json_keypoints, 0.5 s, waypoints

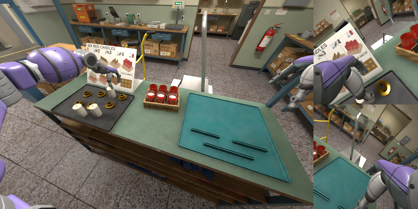R 497 -253 307, 0 0 -100, 100 0 0, 96, tips 15 -12 123, 21 106 124, 4 106 125, -13 107 122. L 583 455 123, 0 -1 -100, -100 0 0, 58, tips 15 -10 125, 23 -83 126, 7 -83 125, -10 -40 66. Base. Camera 140 26 508, 66 23 -72, 32 -95 0
{"right": {"points": [496.5, -252.8, 426.8, 438.9, -252.7, 306.7, 554.9, -253.1, 307.0], "thumb": [15.0, -12.1, 123.1], "index": [21.1, 105.7, 124.2], "middle": [4.0, 106.3, 125.3], "ring": [-12.5, 106.7, 121.6]}, "left": {"points": [582.7, 455.7, 242.6, 543.9, 454.8, 122.6, 621.6, 454.8, 122.6], "thumb": [15.0, -10.3, 124.5], "index": [23.3, -83.2, 125.6], "middle": [6.5, -83.0, 125.3], "ring": [-9.9, -40.4, 65.7]}, "base": [0.0, 0.0, 0.000]}

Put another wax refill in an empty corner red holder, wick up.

{"right": {"points": [496.6, -253.1, 426.7, 438.9, -253.0, 306.6, 554.9, -253.4, 306.9], "thumb": [14.9, -12.0, 123.1]}, "left": {"points": [579.1, 508.7, 227.2, 539.7, 508.9, 107.3, 617.9, 509.0, 107.1], "thumb": [15.1, -10.4, 124.5], "index": [23.3, -83.1, 125.6], "middle": [6.5, -83.1, 125.2], "ring": [-9.8, -40.4, 65.8]}, "base": [0.0, 0.1, 0.000]}
